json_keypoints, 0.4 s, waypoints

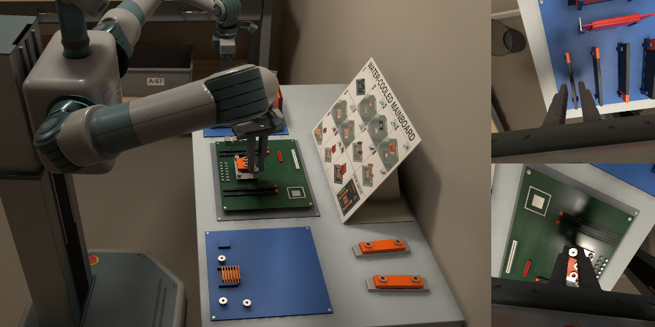R 499 -34 919, 0 0 -100, -94 -35 0, 17. L 403 425 922, 0 0 -100, 10 -99 0, 23. Base. Camera 444 -1229 1863, 2 79 -61, 100 0 4
{"right": {"points": [499.2, -33.7, 1039.3, 516.5, -27.3, 919.4, 482.2, -40.1, 919.3]}, "left": {"points": [403.4, 425.0, 1042.5, 405.3, 403.6, 922.5, 400.8, 446.3, 922.5]}, "base": [0.0, 0.0, 0.000]}

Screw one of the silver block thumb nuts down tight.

{"right": {"points": [499.6, -33.4, 1039.6, 514.4, -29.3, 919.6, 485.1, -38.1, 919.6]}, "left": {"points": [403.7, 424.8, 1042.5, 405.6, 403.4, 922.5, 401.1, 446.1, 922.5]}}
